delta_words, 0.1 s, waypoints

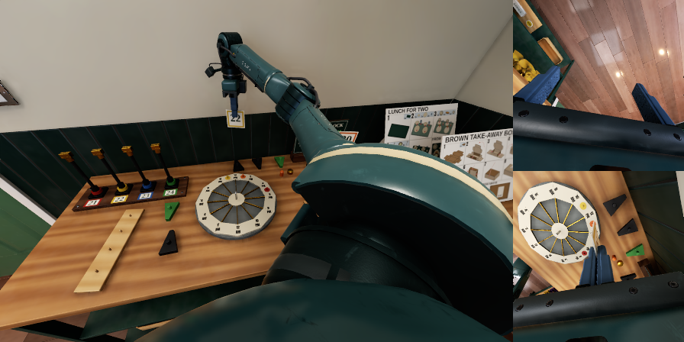R -81 254 639, -1 100 0, 12 1 99, 1. L -473 284 -277, -1 100 0, -50 0 -86, 110. Base. Head -53 40. Camera 570, 0 64 77, 100 0 0

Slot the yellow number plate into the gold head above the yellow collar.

R right 0 tipaway 0 close 1 L right 0 tipaway 0 B514515513 E502500
